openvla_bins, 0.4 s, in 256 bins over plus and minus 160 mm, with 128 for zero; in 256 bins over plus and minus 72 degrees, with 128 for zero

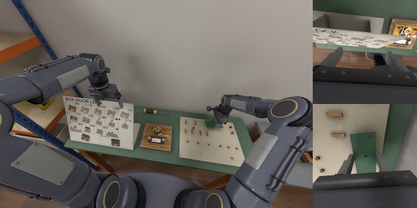R 400 132 799, 0 67 75, 4 -74 67, 56. L -234 4 586, 0 67 74, 99 11 -10, 110. Base. Camera 1590, 0 -67 -74

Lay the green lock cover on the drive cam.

79 113 102 128 129 129 106 128 128 128 128 128 128 255 128 128 128
